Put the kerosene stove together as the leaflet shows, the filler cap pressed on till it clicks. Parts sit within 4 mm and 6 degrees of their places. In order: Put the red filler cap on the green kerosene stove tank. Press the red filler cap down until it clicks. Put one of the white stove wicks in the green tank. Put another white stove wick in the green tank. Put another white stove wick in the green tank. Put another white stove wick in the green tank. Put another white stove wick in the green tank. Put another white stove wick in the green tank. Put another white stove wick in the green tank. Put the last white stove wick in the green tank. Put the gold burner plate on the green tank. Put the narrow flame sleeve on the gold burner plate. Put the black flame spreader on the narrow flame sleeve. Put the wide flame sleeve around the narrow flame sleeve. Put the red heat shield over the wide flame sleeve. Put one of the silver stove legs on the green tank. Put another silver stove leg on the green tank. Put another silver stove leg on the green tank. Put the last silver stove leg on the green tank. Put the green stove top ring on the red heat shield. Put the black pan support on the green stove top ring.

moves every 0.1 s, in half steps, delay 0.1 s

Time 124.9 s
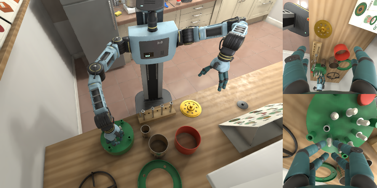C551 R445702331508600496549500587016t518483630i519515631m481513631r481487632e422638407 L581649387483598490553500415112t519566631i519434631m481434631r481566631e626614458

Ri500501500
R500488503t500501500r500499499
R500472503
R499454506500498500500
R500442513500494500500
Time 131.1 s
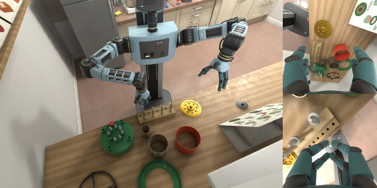C551 R487694392503600505412500547005t518491631i519512631m481504631r481494631e411633413 L581649387483598490553500415112t519566631i519434631m481434631r481566631e625615458

R533430525502572499500
R516434513502572499500e506466501
R497436503502572499500e492466509
R477440490502572499500
R458444480500572500500
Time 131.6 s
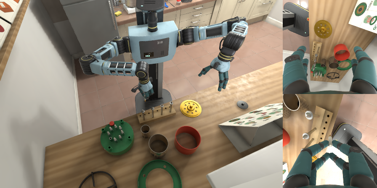C551 R491681395506600503445501583005t518491631i519512631m481504631r481494631e414627412 L581649387483598490553500415112t519566631i519434631m481434631r481566631e625614458

R441448468500570500500
R425450458500570500500
R410452449500570500500
R397456439500570500500
R391464431500572500500
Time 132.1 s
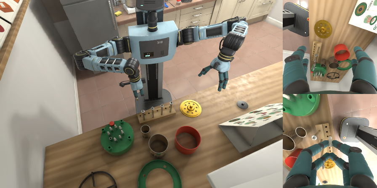C551 R476670387508600500495501600005t518491631i519512631m481504631r481494631e404623420 L581649387483598490553500415112t519566631i519434631m481434631r481566631e626614458

R390476424500572500500
R395490418501572502500
R401502413500572503500e487502513
R409514406500570503500e497502503
R417524403498570501500
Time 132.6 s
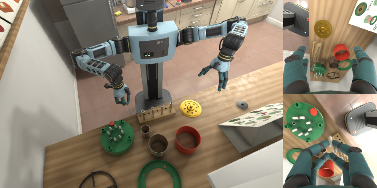C551 R458667372507600497538500592005t518491631i519512631m481504631r481494631e399624425 L581649387483598490553500415112t519566631i519434631m481434631r481566631e626614458

R421534399498572501500
R429544396498572501500
R433554392498572501500
R439562390497570503500
R446564392497568503500
